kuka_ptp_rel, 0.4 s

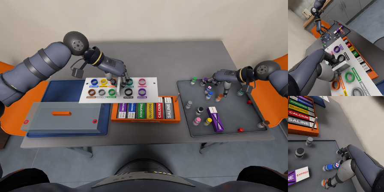R joints 33 68 -47 93 95 -50 -41, 509 -359 821, 0 0 -100, 66 75 0, 72, tips 15 -12 123, 15 105 124, 6 44 75, -10 41 66, -22 39 59. L joints 58 44 -60 104 93 -71 -40, 471 104 912, 0 -1 -100, 1 100 -1, 7, tips 15 -35 124, 24 -57 125, 7 -57 125, -10 -42 56, -22 -42 51. Torso joints 679. Base. Head -1 58. Camera 119 -1 1376, 53 0 -85, -1 -100 0

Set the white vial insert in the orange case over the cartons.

R: PTP_REL {A1 -0.02, A2 0.01, A3 -0.02, A4 0.05, A5 -0.04, A6 0.04, A7 0.04}
R: GRIP(71.4)
L: PTP_REL {A1 -0.04, A2 -10.38, A3 -4.42, A4 1.65, A5 -9.38, A6 2.62, A7 11.19}
L: GRIP(0.0)
